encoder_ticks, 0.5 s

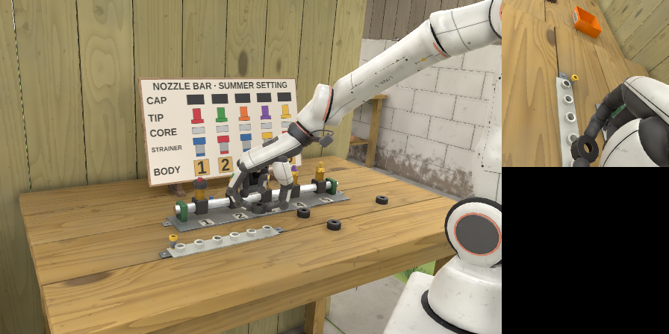R joints 15 -5 129 38 43 -93, 526 -5 77, 3 2 -100, 86 52 3, 14, tips 24 40 154, 25 91 156, 9 62 91, -14 59 82, -31 58 74. Torso joints 426. Base. Camera 77 825 467, 48 -83 -29, -86 -51 5
2222,1988,3521,2475,2540,994,14,24,40,154,25,91,156,9,62,91,-14,59,82,-31,58,74,426,0,0,2048

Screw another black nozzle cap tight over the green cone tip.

2252,2051,3327,2309,2571,1249,0,25,49,152,27,82,153,9,64,89,-15,61,79,-31,59,72,426,0,0,2048
